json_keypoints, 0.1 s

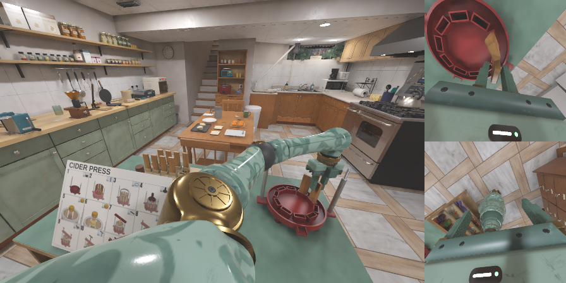R 298 -395 270, 0 1 -100, -57 -82 -1, 110. L 531 541 132, 0 0 -100, 100 0 0, 26. Base. Head 86 25. Camera 71 92 562, 6 90 -43, 100 -7 0
{"right": {"points": [298.6, -396.8, 390.1, 335.2, -341.9, 270.6, 261.2, -448.7, 269.5]}, "left": {"points": [530.9, 541.7, 252.1, 553.8, 541.2, 132.1, 507.6, 541.3, 132.2]}, "base": [0.0, 0.0, 0.000], "head": [1.499, 0.441]}

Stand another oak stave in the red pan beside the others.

{"right": {"points": [298.7, -397.0, 389.9, 335.3, -342.0, 270.5, 261.3, -448.9, 269.4]}, "left": {"points": [531.3, 541.7, 259.6, 554.2, 541.2, 139.6, 508.0, 541.3, 139.7]}, "head": [1.498, 0.441]}
